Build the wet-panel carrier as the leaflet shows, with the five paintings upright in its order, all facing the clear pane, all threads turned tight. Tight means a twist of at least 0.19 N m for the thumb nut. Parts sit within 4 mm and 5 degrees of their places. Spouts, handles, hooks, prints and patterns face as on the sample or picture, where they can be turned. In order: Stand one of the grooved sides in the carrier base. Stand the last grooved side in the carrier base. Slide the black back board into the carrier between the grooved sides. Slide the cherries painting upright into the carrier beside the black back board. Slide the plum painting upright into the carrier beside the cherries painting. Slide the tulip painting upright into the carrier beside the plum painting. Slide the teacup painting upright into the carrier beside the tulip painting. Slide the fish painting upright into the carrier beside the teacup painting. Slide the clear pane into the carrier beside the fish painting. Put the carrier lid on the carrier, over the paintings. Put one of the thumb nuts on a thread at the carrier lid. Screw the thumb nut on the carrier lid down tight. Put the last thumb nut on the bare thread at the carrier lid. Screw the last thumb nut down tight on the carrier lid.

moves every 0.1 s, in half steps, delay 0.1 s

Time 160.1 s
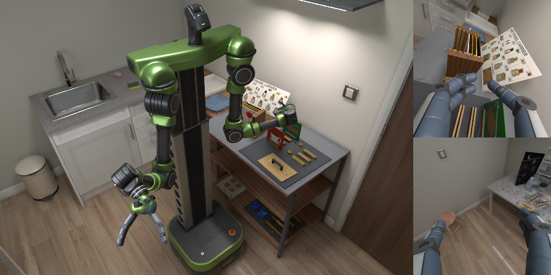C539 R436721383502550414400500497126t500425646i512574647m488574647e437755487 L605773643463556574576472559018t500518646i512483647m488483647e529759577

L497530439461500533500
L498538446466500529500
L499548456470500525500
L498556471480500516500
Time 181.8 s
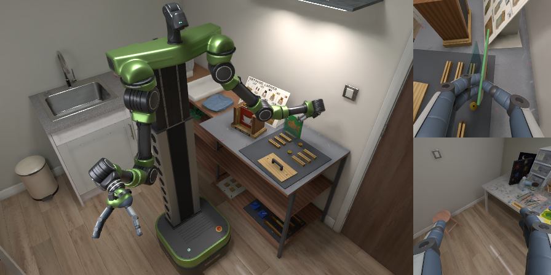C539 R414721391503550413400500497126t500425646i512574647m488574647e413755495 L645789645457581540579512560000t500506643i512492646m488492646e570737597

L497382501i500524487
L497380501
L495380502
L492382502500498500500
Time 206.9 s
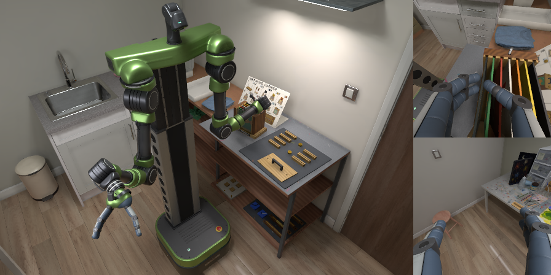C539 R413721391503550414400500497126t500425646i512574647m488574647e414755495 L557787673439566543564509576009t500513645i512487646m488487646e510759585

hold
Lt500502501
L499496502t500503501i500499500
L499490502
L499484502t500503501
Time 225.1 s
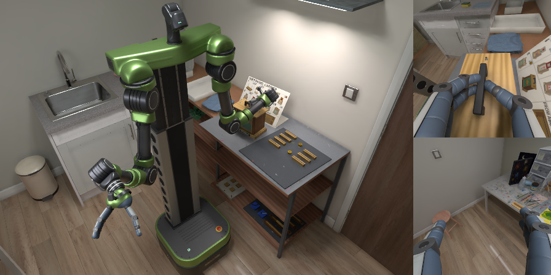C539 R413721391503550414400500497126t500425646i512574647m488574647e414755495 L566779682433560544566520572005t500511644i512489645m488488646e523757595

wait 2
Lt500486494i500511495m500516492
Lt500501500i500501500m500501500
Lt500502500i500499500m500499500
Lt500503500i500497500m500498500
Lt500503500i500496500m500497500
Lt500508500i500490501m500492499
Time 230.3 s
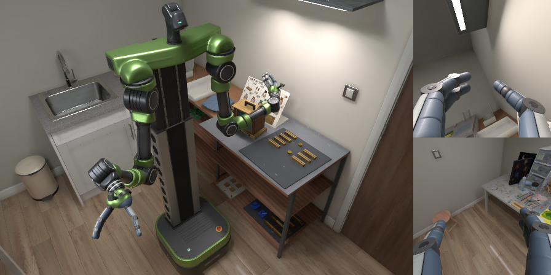C539 R414721391503550414400500497126t500425646i512574647m488574647e414755495 L596728685480440578569548555039t500529646i512472647m488473647e519758591

L568490460527520538500
L570494457527520538500
L571496455527520538500
L570500452527520538500
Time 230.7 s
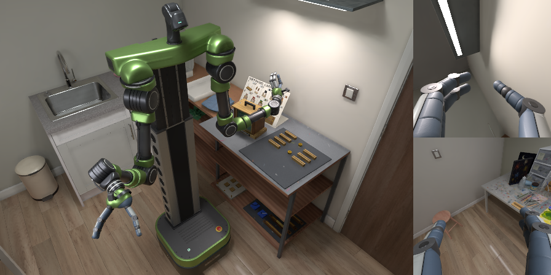C539 R414721391503550414400500497126t500425646i512574647m488574647e414755495 L607726678502427569564554555039t500529646i512472647m488473647e518758590

L571504450527520538500
L571508446527520538500
L572512444529520539500
L571516443529520539500
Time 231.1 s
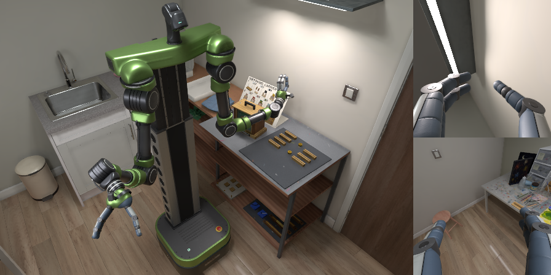C539 R414721391503550414400500497126t500425646i512574647m488574647e414755495 L618726670522421557559558556039t500529646i512472647m488473647e518758590

L569520442529520539500
L567526441527520538500
L566530439528518536500
L565532438530518537500
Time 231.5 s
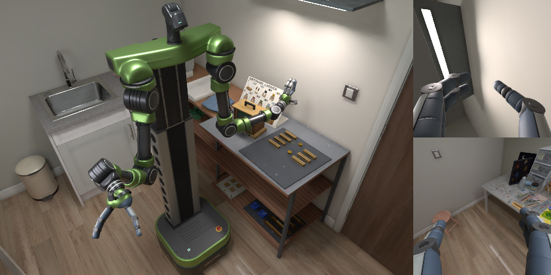C539 R414721391503550414400500497126t500425646i512574647m488574647e414755495 L632730659547421539552561560039t500529646i512472647m488473647e518758590

L563536437530520537500
L558540436530520537500
L557542435530520537500
L554546436530520537500
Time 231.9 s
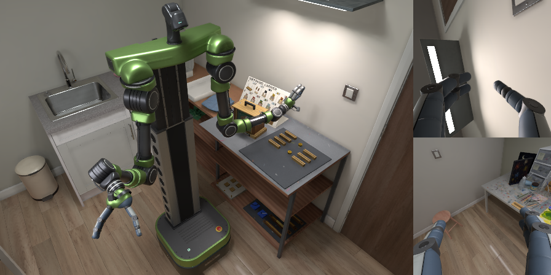C539 R414721391503550414400500497126t500425646i512574647m488574647e414755495 L642736648566428520546560565039t500529646i512472647m488473647e519758590

L551550437530520537500
L548554438531520535500
L545552440531518535500
L535544453526514528500
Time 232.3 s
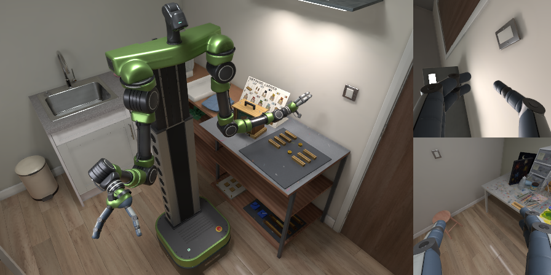C539 R414721391503550414400500497126t500425646i512574647m488574647e414755495 L651744636580441501542557571039t500529646i512472647m488473647e520758590

L523532467518510521500
L514524478513508514500
L511518484509506512500
L511516485509506509500
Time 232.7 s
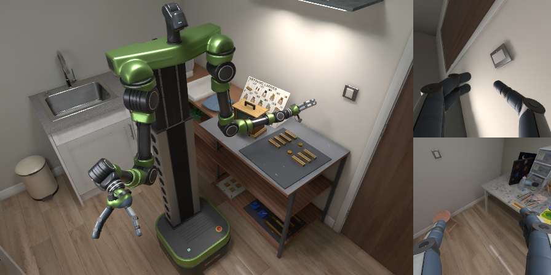C539 R414721391503550414400500497126t500425646i512574647m488574647e414755495 L655750630587451490539554574039t500529646i512472647m488473647e521758590

L511516485509506509500
L511522481511508513500
L517536470519512520500
L522550460525516525500
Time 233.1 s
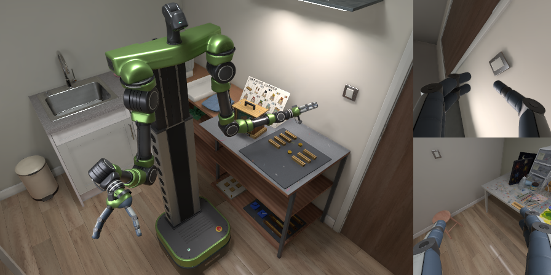C539 R414721391503550414400500497126t500425646i512574647m488574647e414755495 L658754627589457485538553576039t500529646i512472647m488473647e522758590

L525560455529518530500
L524566454532520534500
L521568454532520534500
L519568458533520535500
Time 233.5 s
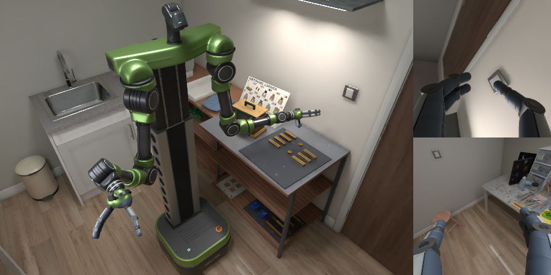C539 R414721391503550414400500497126t500425646i512574647m488574647e414755495 L661762620592473472538547580039t500529646i512472647m488473647e523758591

L515568460533518535500
L512568466533518535500
L508568470533518535500
L506568473533518535500
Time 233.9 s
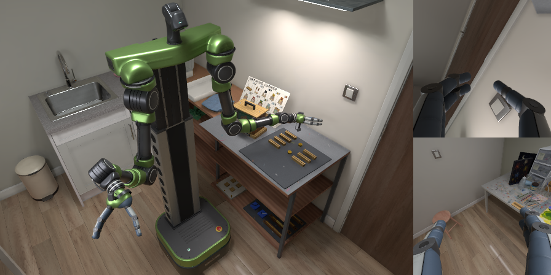C539 R414721391503550414400500497126t500425646i512574647m488574647e414755495 L664775612591500459538538584039t500529646i512472647m488473647e527757592

L503566479533518535500
L499566481534518533500
L497564485534518533500
L494562490533518532500
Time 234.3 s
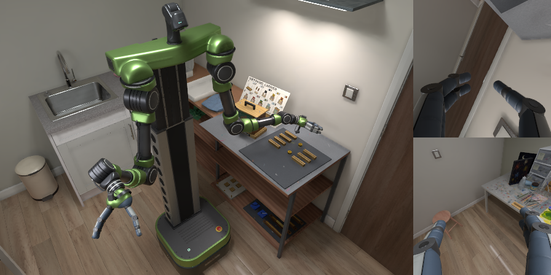C539 R414721391503550414400500497126t500425646i512574647m488574647e414755495 L665787608584525452541529587039t500529646i512472647m488473647e530757592

L491558495532518534500
L489556499533518535500
L486552504533516535500
L484550507533516535500
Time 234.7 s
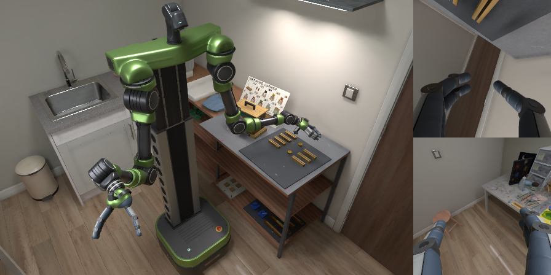C539 R414721391503550414400500497126t500425646i512574647m488574647e414755495 L664797607572549451545521587039t500529646i512472647m488473647e534756593

L483546511533516535500
L482540515533516535500
L479536521535516536500
L477532524535514536500
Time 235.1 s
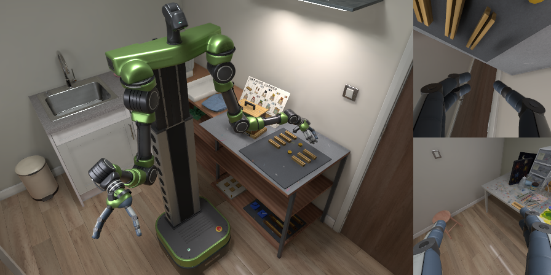C539 R414721391503550414400500497126t500425646i512574647m488574647e414755495 L661805609557570457549513586039t500529646i512472647m488473647e538754594

L477526529535514536500
L477520529531512531500
L484510521521508521500
L490504513
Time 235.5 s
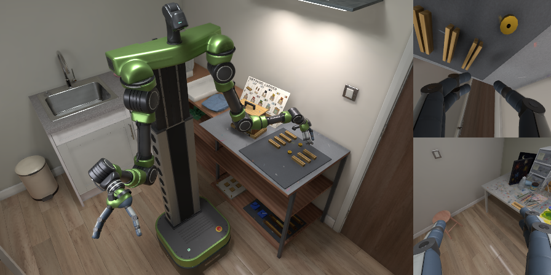C539 R414721391503550414400500497126t500425646i512574647m488574647e414755495 L657810613541585466554507584039t500529646i512472647m488473647e542753594

L494500506504502505500
hold
L499498502
hold
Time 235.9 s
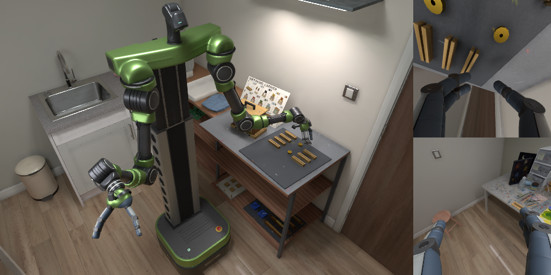C539 R414721391503550414400500497126t500425646i512574647m488574647e414755495 L656811614536588470555506583039t500529646i512472647m488473647e543753595

L494498510507502508500
L486498522517506519500
L477498533527508529500
L471496539532510534500
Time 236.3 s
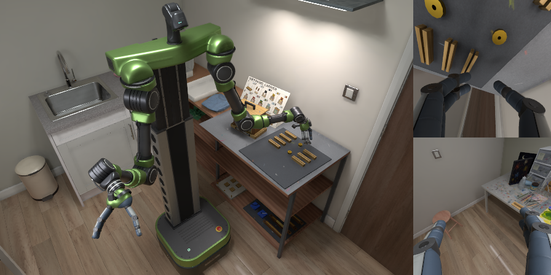C539 R414721391503550414400500497126t500425646i512574647m488574647e414755495 L655811616530592474556505583039t500529646i512472647m488473647e545752595

L469494543532510536500
L471492543532510536500
L474504538530508533500
L477520533526506528500
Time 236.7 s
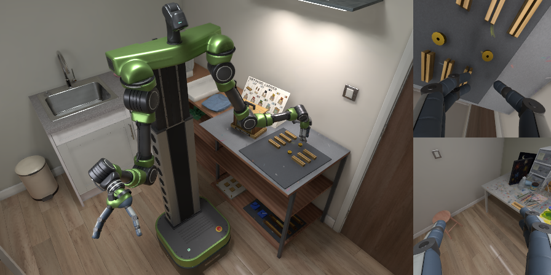C539 R414721391503550414400500497126t500425646i512574647m488574647e414755495 L650811623511599490560501580039t500529646i512472647m488473647e550750595

L483538523517504519500
L490546513
L494538506504502505500
hold
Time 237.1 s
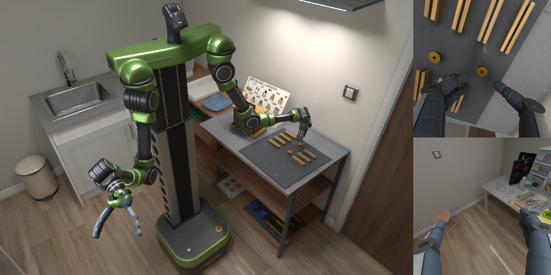C539 R414721391503550414400500497126t500425646i512574647m488574647e413755495 L648816627500600499562500579039t500529646i512472647m488473647e553748595

L497510501
hold
hold
hold
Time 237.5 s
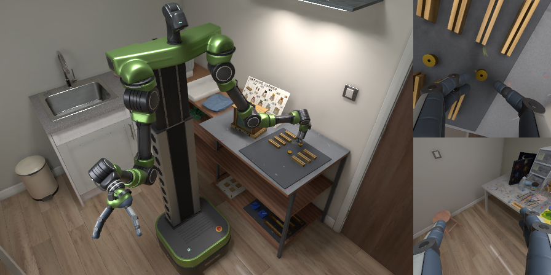C539 R414721391503550414400500497126t500425646i512574647m488574647e413755495 L648819627500600500562500578039t500529646i512472647m488473647e553748595

hold
hold
L497498501
L497496501
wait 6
L498512499
L500526500
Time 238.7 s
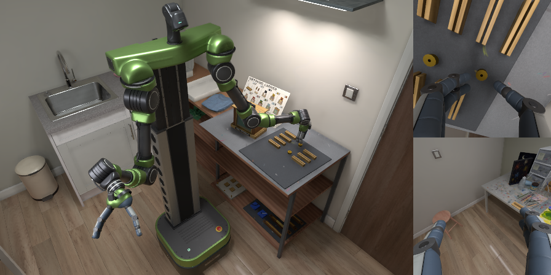C539 R414721391503550414400500497126t500425646i512574647m488574647e413755495 L647818627500600500562500578039t500529646i512472647m488473647e553748595

L500540500
L499544502
L499542502
L497538501
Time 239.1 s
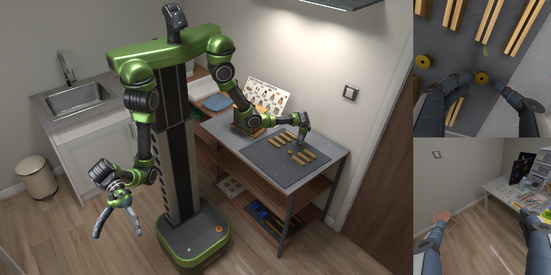C539 R414721391503550414400500497126t500425646i512574647m488574647e413755495 L648824627500600500562500578039t500529646i512472647m488473647e555747596

L497526501
hold
hold
hold
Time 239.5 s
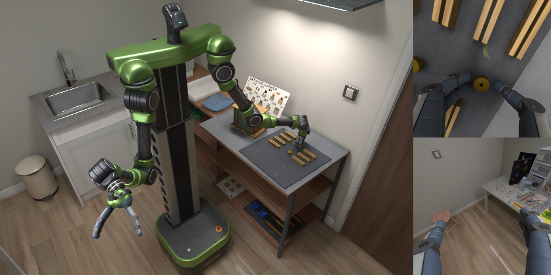C539 R414721391503550414400500497126t500425646i512574647m488574647e413755495 L647829627500600500562500578039t500529646i512472647m488473647e556746596

hold
Lt500495500i500505500m500505500
hold
Lt500495500i500505500m500505500
Lt500495500i500505500m500505500
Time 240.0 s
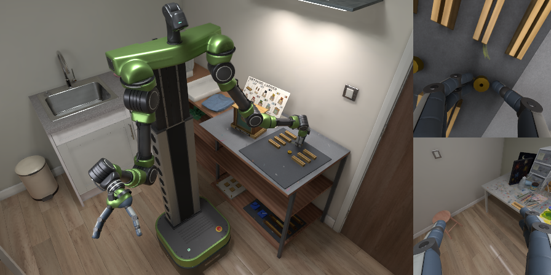C539 R414721391503550414400500497126t500425646i512574647m488574647e413755495 L648829627500600500562500578030t500524645i512477647m488477647e556746596

Lt500495500i500505500m500505500
Lt500495500i500505500m500505500
Lt500495500i500505500m500505500
Lt500498500i500505500m500505500
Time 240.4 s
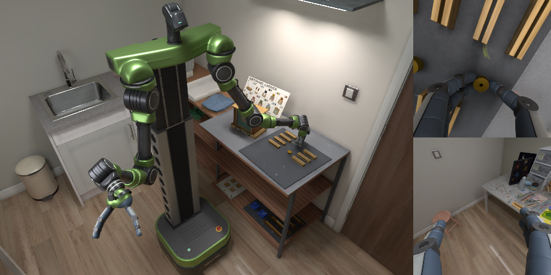C539 R414721391503550414400500497126t500425646i512574647m488574647e413755495 L648829627500600500562500578021t500519646i512482647m488482647e556746596

Lt500497499i500502499m500503499
Lt500489496i500507497m500508497
Lt500482492i500512495m500513495
Lt500480491i500514495m500514494
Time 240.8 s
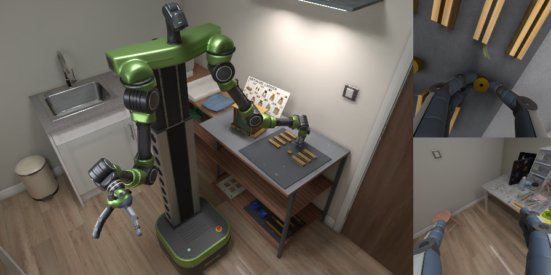C539 R414721391503550414400500497126t500425646i512574647m488574647e413755495 L648829627500600500562500578017t500517645i512483646m488483647e556746596

L499488502m500515494
L499470502t500483493i500515495
L498448495500496500500i500515494
L501428482500492500500
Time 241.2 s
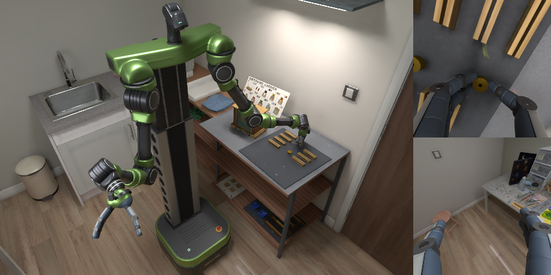C539 R414721391503550414400500497126t500425646i512574647m488574647e413755495 L648827627500600500562500579016t500516644i512483646m488483647e556747596

L505420459500486500500
L512420429500476500500
L517424404500466500500
L519426387500460500500
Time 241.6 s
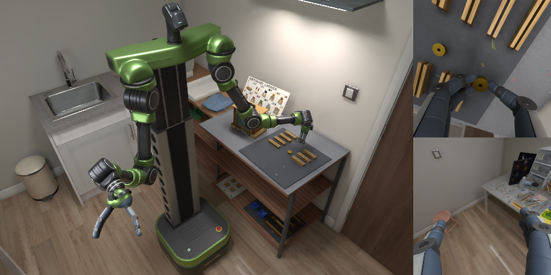C539 R414721391503550413400500497126t500425646i512574647m488574647e414755495 L649813618500600500552500585016t500516644i512483646m488483647e555748592

L522426379500458500500
L521426376500456500500
L521426376500456500500
L521424376500456500500
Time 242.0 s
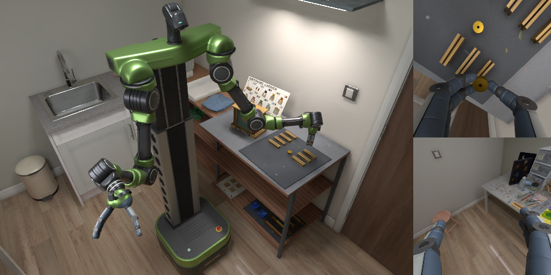C539 R414721391503550414400500497126t500425646i512574647m488574647e414755495 L653802598500600500531499595016t500516644i512483646m488483647e561744584

L521426376499456502500
L519426376499456502500
L519428380499458502500
L518432389499460502500
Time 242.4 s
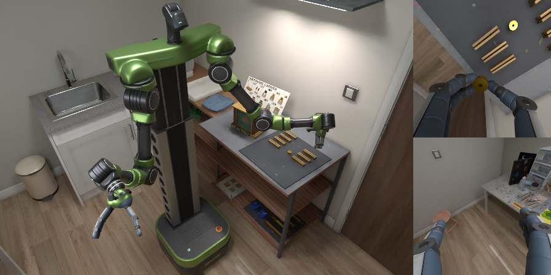C539 R414721391503550414400500497126t500425646i512574647m488574647e413755495 L656790578500600501506499600016t500516644i512483646m488483647e570737575

L516442406500466500500
L510454428500474500500
L506470453500484500500
hold
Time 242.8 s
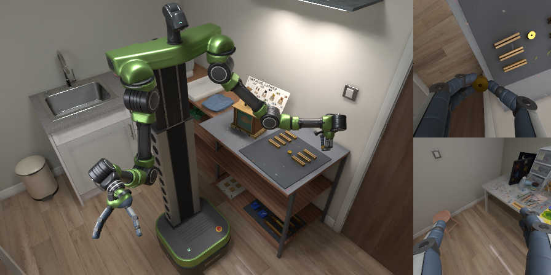C539 R414721391503550414400500497126t500425646i512574647m488574647e413755495 L659782564500600501490499600016t500516644i512483646m488483647e576730569

hold
hold
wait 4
R497494501 L497492501t500484494m500516494
R497482501e501482498 L497478501e503478499
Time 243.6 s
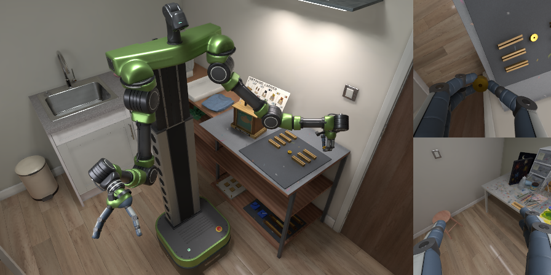C539 R414721391503550414400500497126t500425646i512574647m488574647e413755495 L659782563500600501489499599016t500516644i512483646m488483647e577729568

R497464501e500464500 L497462501e503460499
R497448501e502448501 L499446502e503444499
R496446503e502444501 L498446503e503440499
R498456503e502454501 L496454503e503450499
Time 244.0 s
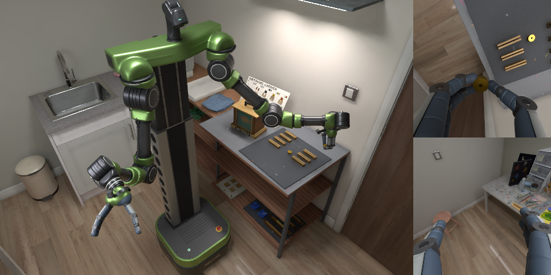C539 R414715391503550413400500497126t500425646i512574647m488574647e413748495 L659776563500600501489499599016t500517645i512483646m488484646e577722568

R498474503 L497472501
hold
hold
hold
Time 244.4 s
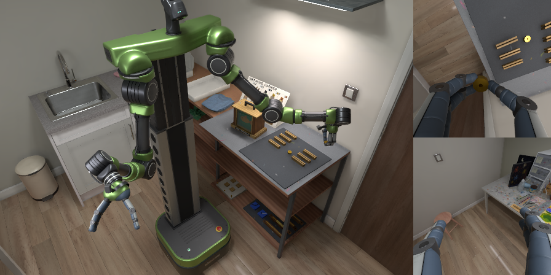C539 R414711391503550414400500497126t500425646i512574647m488574647e414745495 L659771563500600501489499599016t500517645i512483646m488484646e577719568

hold
hold
hold
R497498501 B498500500
B492500500
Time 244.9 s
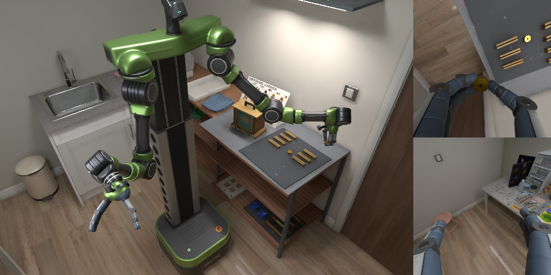C539 R414711391503550414400500497126t500425646i512574647m488574647e413745495 L659771563500600501489499599016t500517645i512483646m488484646e577719568

B483500500
B474500500
B466500500
B459500500
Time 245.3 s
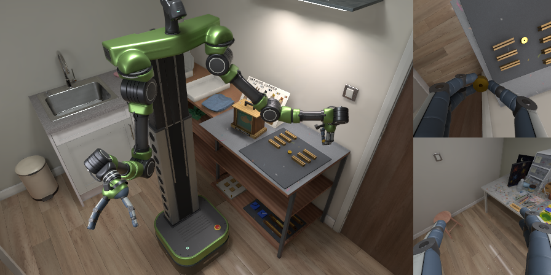C539 R409711396503550414400500497126t500425646i512574647m488574647e407745503 L654772569500600501489499599016t500517645i512483646m488484646e571719576

B452500500
B445500500
B440500500
B436499500
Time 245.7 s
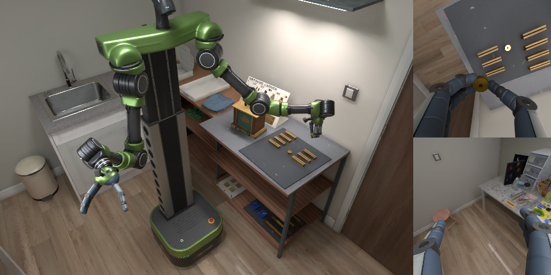C539 R398711412503550414400500497126t500425646i512574647m488574647e398745516 L643771584500600501489499599016t500517645i512483646m488484646e561719589

B433499500
B430500500
B428500500
B427500500
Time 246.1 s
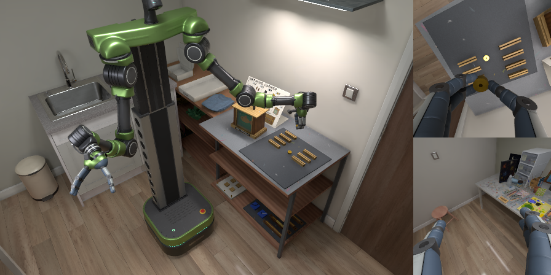C539 R379711437503550414400500497126t500425646i512574647m488574647e376745545 L624771610500600501489499599016t500517645i512483646m488484646e540719618

B428500500
B429500500
B432500500
B435500500
